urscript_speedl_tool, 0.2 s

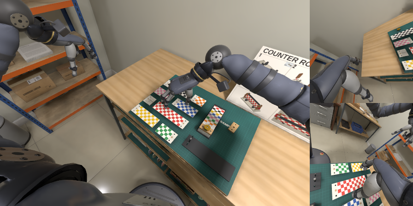R 91 411 330, -1 100 0, -99 -1 -12, 77, tips 15 2 125, 24 94 126, 6 95 125, -10 41 65, -21 39 59. L -274 288 428, 0 100 0, -30 0 -95, 96, tips 15 12 123, 23 -106 124, 6 -106 125, -10 -40 67, -21 -39 60. Base. Head 17 51. Camera 559, 0 78 63, 100 0 0

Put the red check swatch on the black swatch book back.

speedl(in_tool([-0.019, -0.016, 0.142, -0.05, 0.05, -1.72]), a=5) # right
rq_move(74) # right
set_thumb([0.000, 0.030, 0.004]) # right
set_index([0.000, -0.013, 0.001]) # right
set_middle([0.000, -0.014, 0.000]) # right
set_ring([0.000, -0.001, -0.006]) # right
set_little([0.000, 0.000, 0.000]) # right
speedl(in_tool([0.000, 0.000, 0.000, 0.00, 0.00, 0.00]), a=5) # left
rq_move(0) # left
set_thumb([0.000, 0.000, 0.000]) # left
set_index([0.000, 0.000, 0.000]) # left
set_middle([0.000, 0.000, 0.000]) # left
set_ring([0.000, 0.000, 0.000]) # left
set_little([0.000, 0.000, 0.000]) # left
set_base([0.000, 0.000, 0.00])
set_head([0.00, 0.00])
